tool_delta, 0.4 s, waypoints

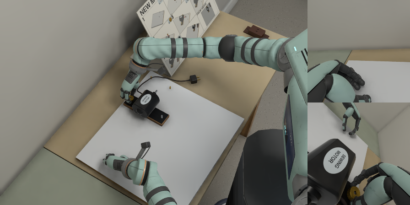R -84 1288 937, 0 100 -1, -71 0 -70, 6, tips 5 26 105, 22 52 106, 6 37 64. L -122 1304 702, 0 78 63, 100 2 -3, 20, tips 12 -23 104, 17 -55 105, 3 -56 105. Base. Camera 1336, 0 82 58, 100 0 0

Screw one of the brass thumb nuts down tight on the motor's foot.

R498501502501499500495t512516493i494486493m500500500 L492500510499500499509t500500500i500499500m496481505 B500500500
